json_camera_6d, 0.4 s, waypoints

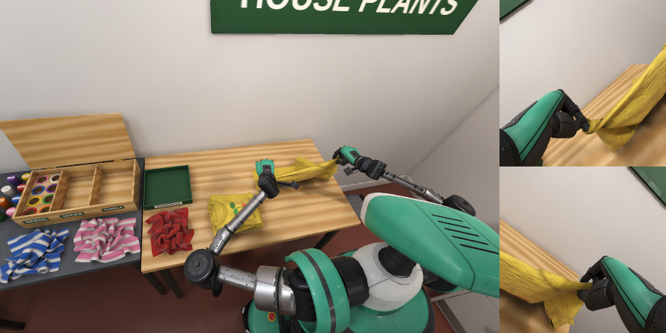R 402 -30 1072, -21 28 94, -22 -95 23, 0, tips 12 41 122, 17 54 124, 7 45 63, -10 43 56, -22 41 51. L 75 28 1016, -5 28 96, -4 96 -28, 0, tips 11 -58 116, 21 -31 114, 6 -47 63, -10 -43 56, -22 -42 51. Base. Camera 971, 10 -64 -76
{"right": {"position": [0.402, -0.030, 1.072], "rotation": [-0.952, 0.158, -0.263, -0.221, -0.948, 0.231], "gripper": 0.000, "thumb": [0.012, 0.041, 0.122], "index": [0.017, 0.054, 0.124], "middle": [0.007, 0.045, 0.063], "ring": [-0.010, 0.043, 0.056], "little": [-0.022, 0.041, 0.051]}, "left": {"position": [0.075, 0.028, 1.016], "rotation": [0.998, 0.056, 0.036, -0.044, 0.959, -0.280], "gripper": 0.000, "thumb": [0.011, -0.058, 0.116], "index": [0.021, -0.031, 0.114], "middle": [0.006, -0.047, 0.063], "ring": [-0.010, -0.043, 0.056], "little": [-0.022, -0.042, 0.051]}, "base": [0.000, 0.000, 0.000]}

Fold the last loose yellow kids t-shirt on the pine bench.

{"right": {"position": [0.409, 0.019, 1.075], "rotation": [-0.940, 0.194, -0.282, -0.280, -0.909, 0.309], "gripper": 0.000, "thumb": [0.019, 0.069, 0.108], "index": [0.022, 0.026, 0.109], "middle": [0.007, 0.045, 0.063], "ring": [-0.010, 0.043, 0.056], "little": [-0.021, 0.041, 0.051]}, "left": {"position": [0.083, 0.076, 1.019], "rotation": [0.994, 0.086, 0.061, -0.057, 0.927, -0.372], "gripper": 0.000, "thumb": [0.018, -0.068, 0.110], "index": [0.022, -0.026, 0.111], "middle": [0.006, -0.045, 0.063], "ring": [-0.010, -0.043, 0.056], "little": [-0.021, -0.042, 0.051]}, "base": [0.000, 0.000, 0.000]}
